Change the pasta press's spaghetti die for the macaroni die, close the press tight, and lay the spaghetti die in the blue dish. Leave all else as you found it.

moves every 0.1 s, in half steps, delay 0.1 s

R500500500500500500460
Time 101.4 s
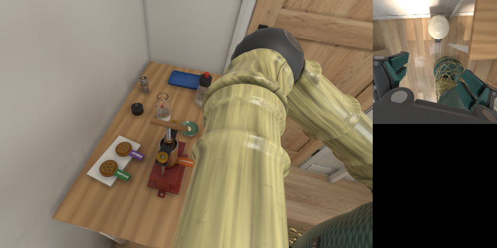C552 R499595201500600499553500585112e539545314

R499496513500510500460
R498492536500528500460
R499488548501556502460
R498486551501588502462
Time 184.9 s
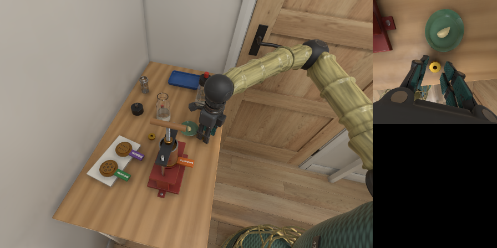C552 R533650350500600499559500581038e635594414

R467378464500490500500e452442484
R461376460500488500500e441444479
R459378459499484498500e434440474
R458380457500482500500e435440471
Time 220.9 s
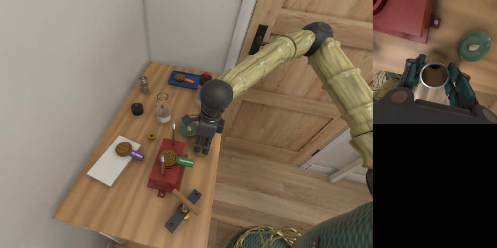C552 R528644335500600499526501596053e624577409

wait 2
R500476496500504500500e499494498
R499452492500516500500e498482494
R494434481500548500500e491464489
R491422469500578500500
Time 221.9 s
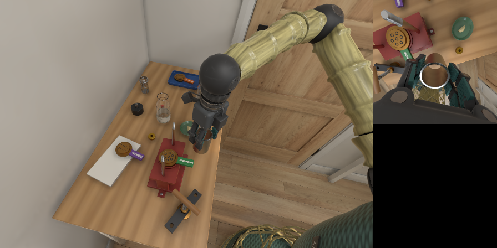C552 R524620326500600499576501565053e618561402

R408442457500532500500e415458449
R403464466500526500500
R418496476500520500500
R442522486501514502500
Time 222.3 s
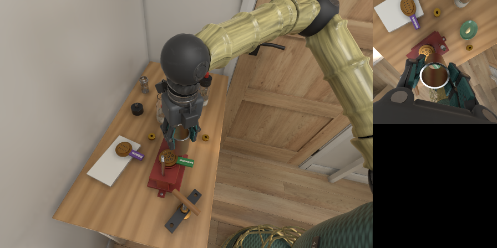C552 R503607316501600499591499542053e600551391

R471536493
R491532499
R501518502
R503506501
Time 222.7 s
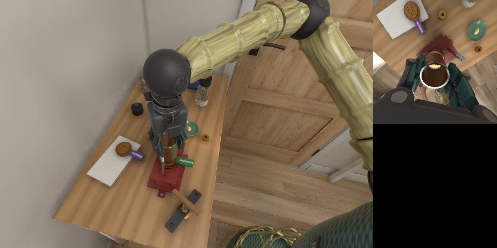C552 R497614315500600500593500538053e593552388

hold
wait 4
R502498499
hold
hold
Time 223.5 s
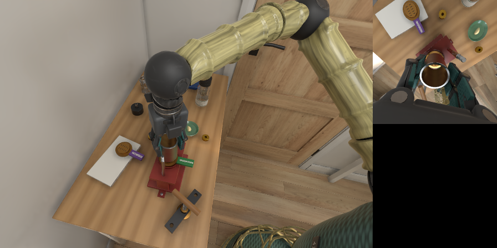C552 R498614315500600499593500538053e593553388

hold
R499502498
R499508498
R499510498
R500510500
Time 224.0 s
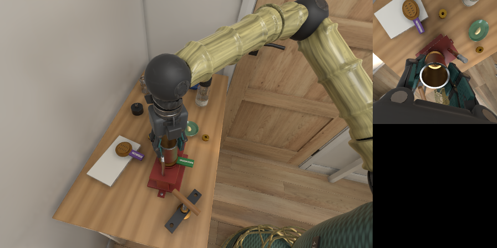C552 R497616315500600499593500538053e593553389

R502510499
R502510499
R500506500
R499502498
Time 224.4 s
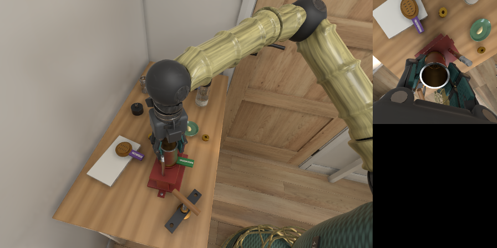C552 R498619315500600500593500538053e592554389

hold
hold
hold
R500500500500500500517
hold
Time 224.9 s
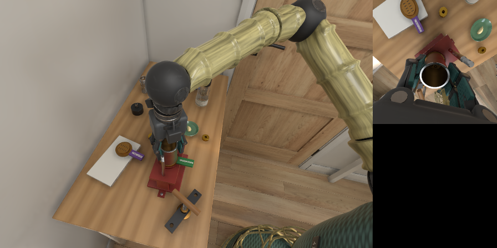C552 R497619314500600499593500538053e592555389

hold
hold
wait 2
R502476499
R501450497
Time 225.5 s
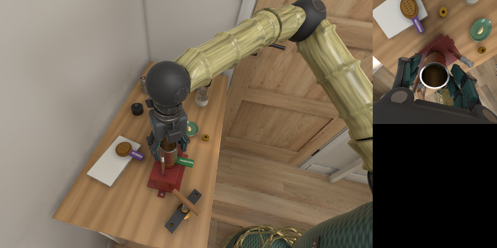C552 R497619315500600499593500538070e592555389

R502426495
R506414489
R513422470502496499500
R523444447502490499468
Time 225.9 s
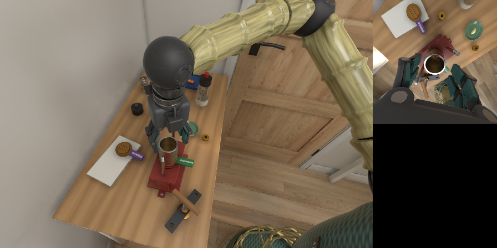C552 R498605314500600499593500538070e594548387

R532484421500482500500
R539520403499476498500e470500480
R540556400499464498500
R532576406500454500500
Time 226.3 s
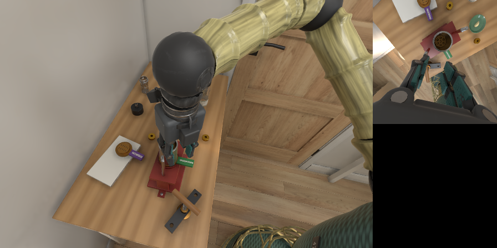C552 R504598300500600500588500547038e591544382

R524588424500454500500
R518586445499462498500
R510568472497478499500
R504546489
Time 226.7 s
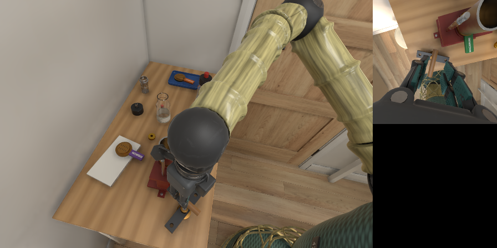C552 R511617281501600501567499574038e580550379

R502522499
R500506500500500500500
hold
hold
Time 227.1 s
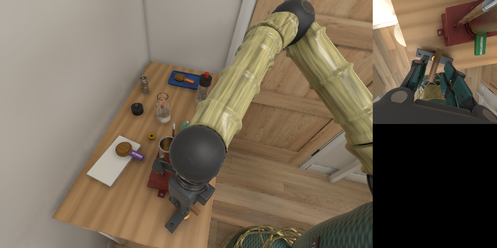C552 R511623280500600500565500576038e578553379

R499512498
R499524498
R500532500
R500532500
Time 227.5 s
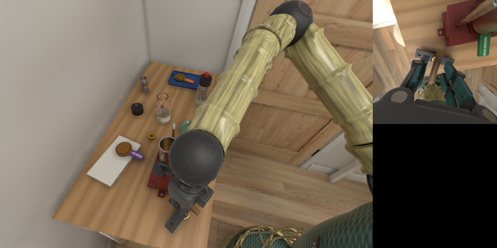C552 R511626280501600500565500576038e578554379

R500528500
R500520500
R500508500
hold
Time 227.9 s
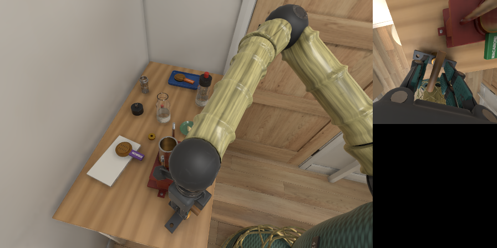C552 R511632280501600500565500576038e576557379

R500498500500498500488
hold
R500500500
hold
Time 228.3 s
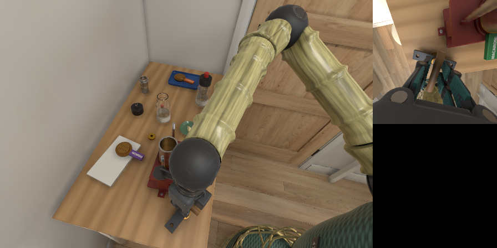C552 R511632280501600500564500577026e576557380

R499500498500500500474
hold
hold
R500500500
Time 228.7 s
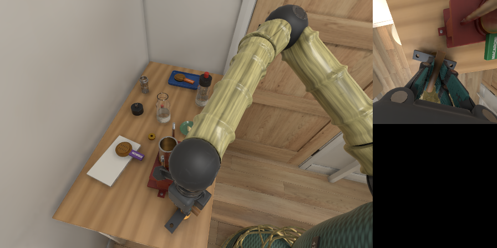C552 R511632280501600500564500577014e576557380

hold
hold
R500478500
R500454504
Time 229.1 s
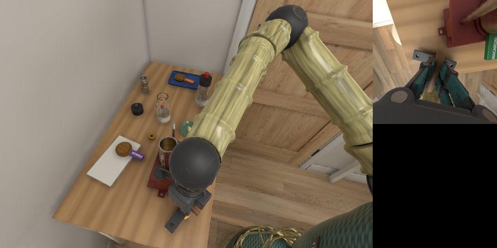C552 R511632280501600500564500577014e576557380

R499422513500494500500
R498398527500488500500e532472508
R496388536501484502500
R495390544501480502500
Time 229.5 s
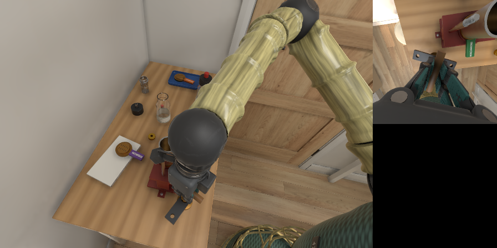C552 R511614284501600500559500580014e581552380

R494390546500478500500
R491390550500476500500
R484396555500476500500
R478402560500476500500
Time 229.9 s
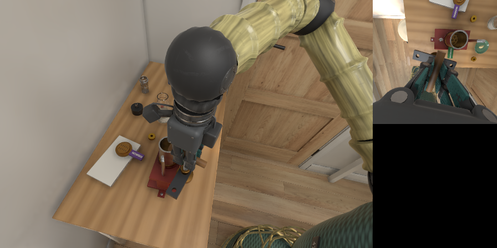C552 R509591295501600500545500589014e589547383

R469424565500476500500
R461450567501476502500e510494502
R459488561501478502500e511490500
R464518548502482499500e503502503
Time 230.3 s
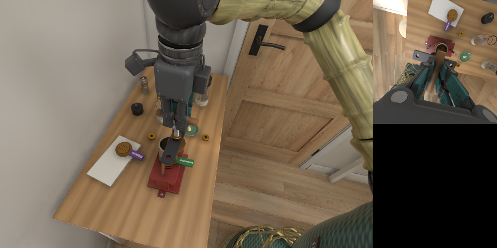C552 R501577309500600499528500596014e592545383

R479530527502490499500
R491530508
R498514501
R501502497
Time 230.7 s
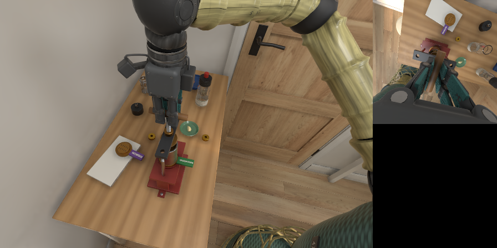C552 R497584314501600500522500598014e592546384

hold
hold
R500502500498500501500
R498508501
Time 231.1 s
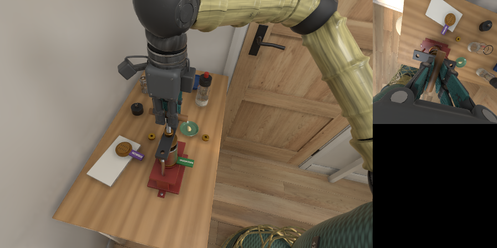C552 R497584314501600500522500598014e592547385

R498508501
R499504498
hold
hold
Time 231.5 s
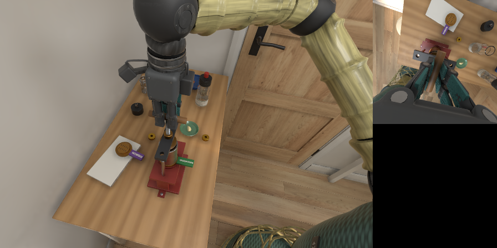C552 R497586314500600499522500598014e592548385

R500496500
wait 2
R500498500
R501500502497498499500
R501506502
R500512500500500500500
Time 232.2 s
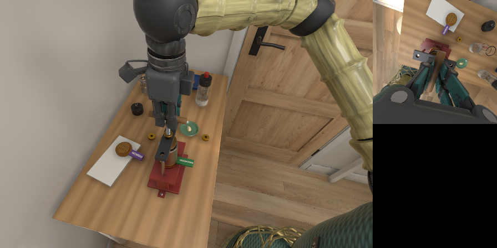C552 R497587315501600498521502598014e592549386

R499516498
R499518498
R500518500
R501516502
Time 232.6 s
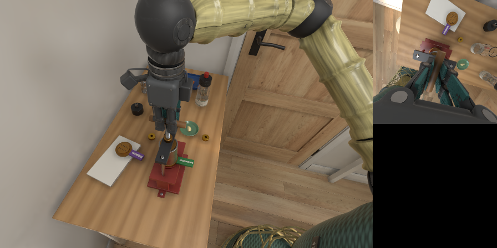C552 R497591315501600499522501598014e592550387

R502510499
R500508500
R498508501
hold
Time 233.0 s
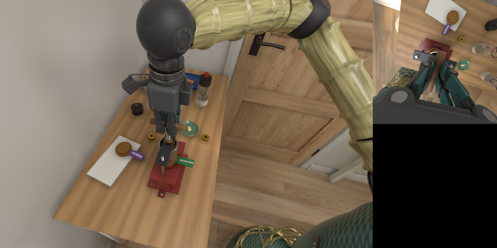C552 R497593315501600499522501598015e592551387

hold
R500502500500500500523
hold
hold
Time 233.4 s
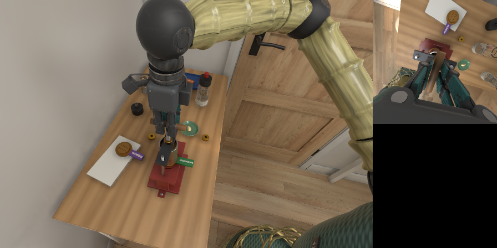C552 R497594315501600498522501598029e592552387

hold
hold
hold
R499478498
R502458499
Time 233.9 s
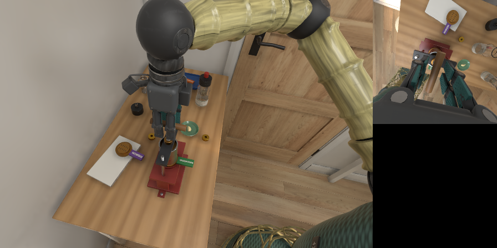C552 R497594315501600498522501598038e592552387

R509448505
R516452517501504502500
R533468536501510502500
R553490553500516500500
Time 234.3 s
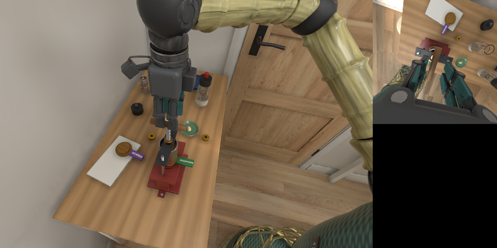C552 R499584317500600499523501597038e595548387

R562526563500518500500
R562560563502518499500
R554586555501518497500
R548594547499516498500
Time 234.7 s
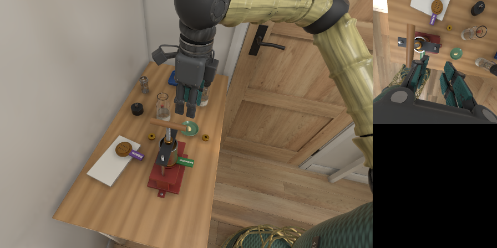C552 R511589329500600499535501594038e610551395

R547602543499516498500
R544604542500518500500e552558536
R541604539500518500500
R540608537500516500500
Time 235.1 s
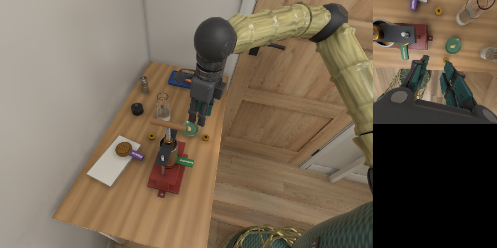C552 R521611339500600499547501588038e623563404

R539608535500514500500
R538606534500512500500
R529596527501510497500
R519584520502506499500e519546514
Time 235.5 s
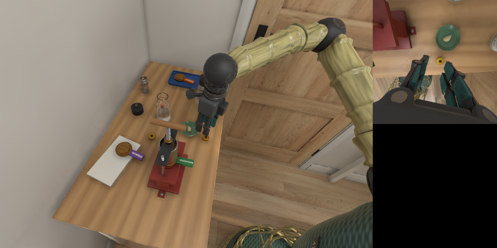C552 R529632346500600499556501583038e634574410

R508560509500502500500e510532509
R503540503e502518504
R499518498
hold
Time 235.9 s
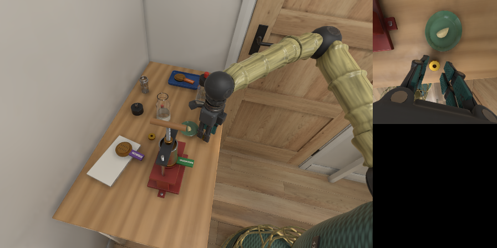C552 R533649350501600499559501581038e636581412

hold
hold
R499506498500502500500
R499516498
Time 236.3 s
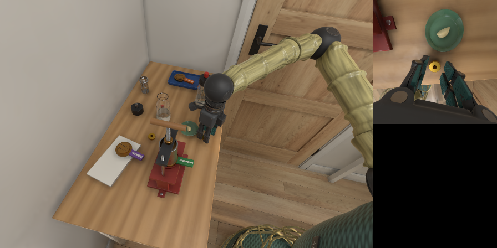C552 R533650350500600499559501581038e636582412

R502522499
R500522500503500501500
R499516498
R499510498
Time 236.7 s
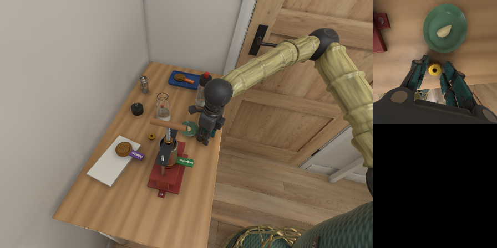C552 R533654350500600500559500580038e636583412

hold
R500502500
R499502498500500500462
hold
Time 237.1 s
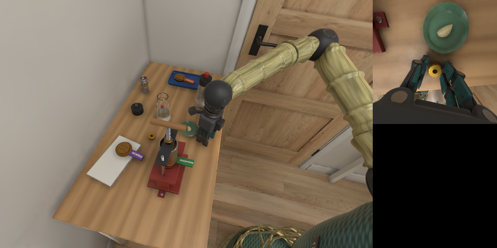C552 R533655350500600500559500580037e635583412

hold
R500502500
hold
hold
R500478500
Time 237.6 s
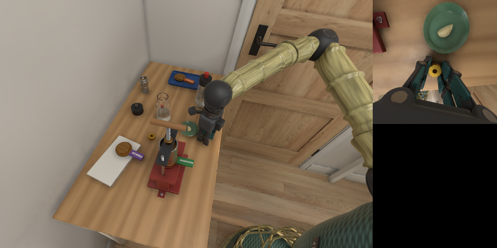C552 R533655350500600500559500580026e635583412

R499450498
R495416493500496500500
R489392489500492500500e493460490
R478382483500484500500e477456486
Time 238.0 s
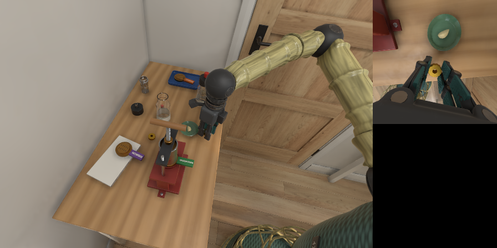C552 R532642349500600500558501582026e636579411

R467380475500474500500e462450482
R458386468500460500500e449450476
R449390463500446500500e438452472
R444396461500432500500e428458470
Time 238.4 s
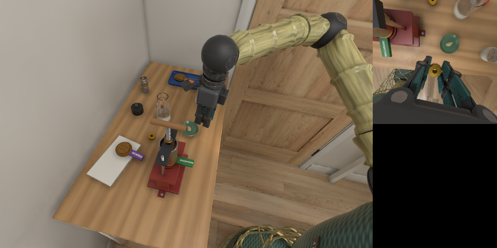C552 R526619345500600499541501591026e629568408

R439400459502424499500e423462468
R433420455502424499500
R429444452500428500500
R434484457500438500500
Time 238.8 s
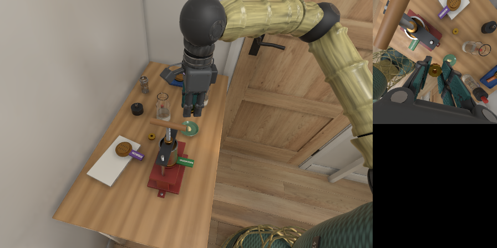C552 R511597334501600500481500598026e612560400

R444518465501448502500
R465536478501468502500
R488534492
R500520500
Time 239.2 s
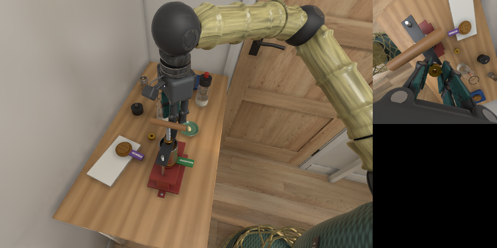C552 R500600328501600500451500587026e599561395

R503506501498500501500
hold
R499500498
hold
hold
